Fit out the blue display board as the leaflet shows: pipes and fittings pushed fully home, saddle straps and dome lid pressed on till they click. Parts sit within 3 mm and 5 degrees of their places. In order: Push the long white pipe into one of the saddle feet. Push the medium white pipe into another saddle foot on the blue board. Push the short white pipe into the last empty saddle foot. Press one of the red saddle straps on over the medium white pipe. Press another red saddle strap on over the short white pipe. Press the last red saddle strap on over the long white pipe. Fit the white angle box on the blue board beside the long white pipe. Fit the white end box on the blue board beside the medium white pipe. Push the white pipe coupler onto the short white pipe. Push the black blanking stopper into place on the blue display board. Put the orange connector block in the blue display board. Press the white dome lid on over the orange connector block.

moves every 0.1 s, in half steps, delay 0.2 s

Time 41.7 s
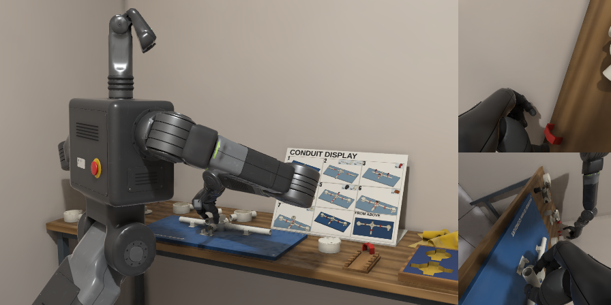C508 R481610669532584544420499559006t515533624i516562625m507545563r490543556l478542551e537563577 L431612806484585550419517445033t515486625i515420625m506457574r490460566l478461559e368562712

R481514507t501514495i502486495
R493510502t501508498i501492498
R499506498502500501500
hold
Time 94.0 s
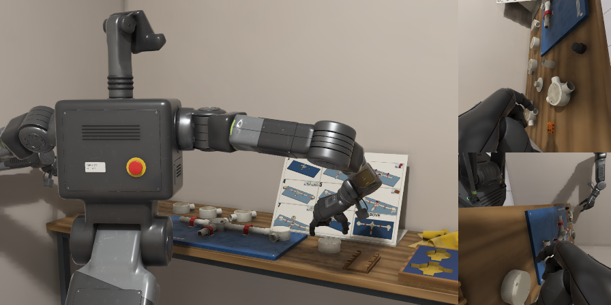C508 R571611637515583554401508515053t515500624i515593625m506544574r490541566l479539560e554535550 L366602735495582557403509479052t515499624i515408625m506457574r490460566l478461560e304557639

hold
R499498504
R498498506 L501502504
L500504506
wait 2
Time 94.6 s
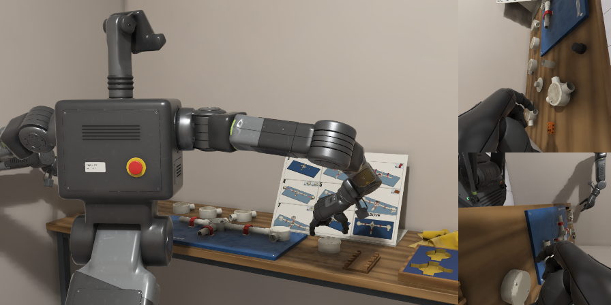C508 R571611637515583554401508515053t515500624i515593625m506544574r490541566l479539560e554535551 L366602735495582557403509479052t515499624i515408625m506457574r490460566l478461560e304558640

hold
R500508508
R502520515
R504530522500498500500
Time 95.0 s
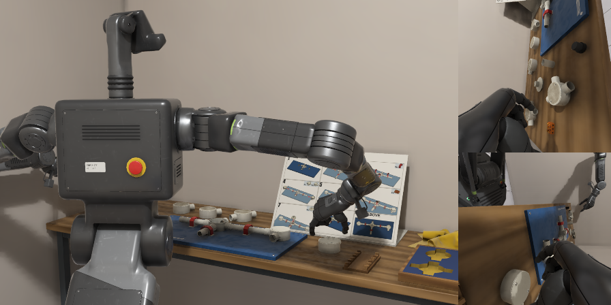C508 R571612638515583554402508515053t515500624i515593625m506544574r490541566l479539560e555535551 L366603735495582557403509479052t515499624i515408625m506457574r490460566l478461560e304558640

R505536526
R507532527
R505526520
R502520513
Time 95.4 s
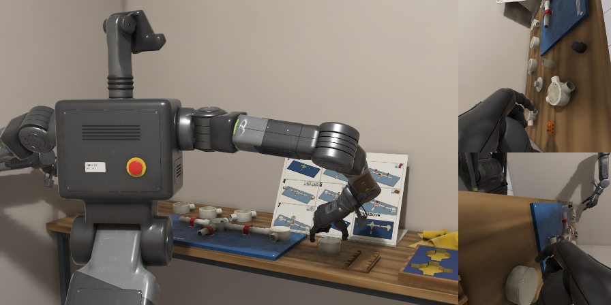C508 R572618642515583554401508514053t515500624i515593625m506544574r490541566l479539560e558537557 L366603735495582557403509479052t515499624i515408625m506457574r490460566l478461560e304558640

R501512511
hold
R499500502
Rt500504500i500497500
